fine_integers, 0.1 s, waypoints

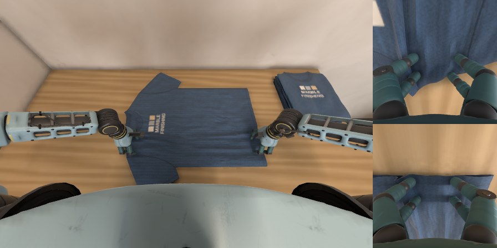R 336 -334 16, 0 0 -100, -100 0 0, 56, tips 19 -39 131, 19 33 131, -19 34 131, -19 -34 131. L 336 257 16, 0 0 -100, -100 0 0, 57, tips 19 38 131, 19 -35 131, -19 -35 131, -19 31 131. Base. Head 0 62. Camera 116 0 635, 47 0 -88, 0 -100 0
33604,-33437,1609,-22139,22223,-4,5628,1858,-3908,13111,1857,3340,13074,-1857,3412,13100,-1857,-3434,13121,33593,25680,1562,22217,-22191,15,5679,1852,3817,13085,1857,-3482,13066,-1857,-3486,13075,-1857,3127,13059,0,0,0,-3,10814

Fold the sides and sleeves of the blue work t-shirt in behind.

33608,-33448,1342,-22139,22221,-3,0,1858,-244,12109,1857,-1223,11237,-1857,-1256,11269,-1857,1245,11290,33547,25724,1410,22200,-22164,-44,0,1853,330,12143,1857,1136,11398,-1857,1153,11410,-1857,-1133,11361,-5,7,-2,-22,10795
